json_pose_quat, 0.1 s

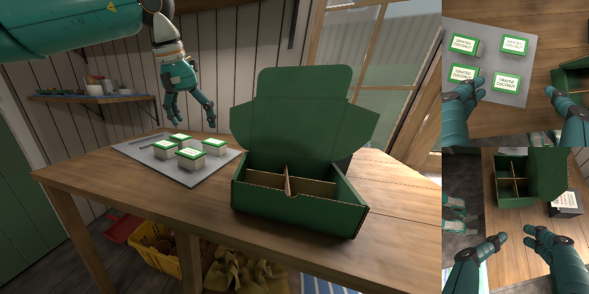R 469 -244 192, 18 52 -84, 98 -6 17, 25, tips 0 -22 145, 12 21 147, -12 21 147. L 534 254 161, 37 -4 -93, -9 -100 0, 99, tips 0 58 146, 12 -58 147, -12 -58 147. Base. Head 22 22. Camera 191 35 243, 86 35 -37, 37 -93 0
{"right": {"position": [0.469, -0.244, 0.192], "rotation": [0.127, -0.682, -0.674, -0.254], "gripper": 0.025, "thumb": [0.000, -0.022, 0.145], "index": [0.012, 0.021, 0.147], "middle": [-0.012, 0.021, 0.147]}, "left": {"position": [0.534, 0.254, 0.161], "rotation": [0.009, 0.981, -0.043, 0.191], "gripper": 0.099, "thumb": [0.000, 0.058, 0.146], "index": [0.012, -0.058, 0.147], "middle": [-0.012, -0.058, 0.147]}, "base": [0.000, 0.000, 0.000], "head": [0.383, 0.381]}

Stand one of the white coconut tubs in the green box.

{"right": {"position": [0.477, -0.230, 0.201], "rotation": [0.127, -0.678, -0.670, -0.273], "gripper": 0.026}, "left": {"position": [0.582, 0.254, 0.145], "rotation": [0.011, 0.977, -0.072, 0.199], "gripper": 0.097, "thumb": [0.000, 0.059, 0.146], "index": [0.012, -0.056, 0.147], "middle": [-0.012, -0.056, 0.147]}, "head": [0.382, 0.381]}
